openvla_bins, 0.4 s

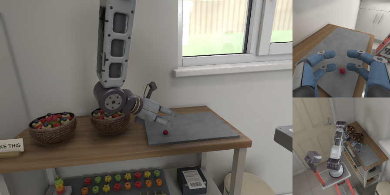R 80 72 618, 73 31 61, 58 21 -79, 25, tips 18 -20 130, 18 21 131, -18 21 131, -18 -21 130. Camera 329, -5 -96 -29

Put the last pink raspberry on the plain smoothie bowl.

126 131 127 153 137 93 51 128 128 128 128 128 128 128 128 128 128 128 128
